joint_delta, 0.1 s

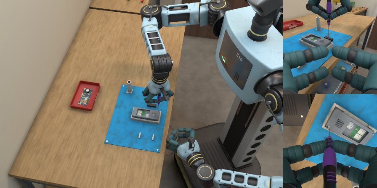R joints 80 28 -81 111 -98 98 -99, 399 -49 90, 2 -2 -100, 100 2 2, 3, tips 18 -10 107, 19 9 108, -19 5 109, -19 -4 109. L joints 4 65 -33 113 148 -47 -12, 379 108 76, 11 -99 -12, -99 -11 0, 3, tips 19 10 109, 19 -10 109, -19 -10 109, -19 10 109. Torso joints 653. Base. Camera 707 680 1135, -19 -59 -79, -95 31 0

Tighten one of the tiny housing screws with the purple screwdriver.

R497499499492501497493497t500510493i507485486m500482484r500518483 L500500500500500500500499t500500499i500500500m500500500r500499500
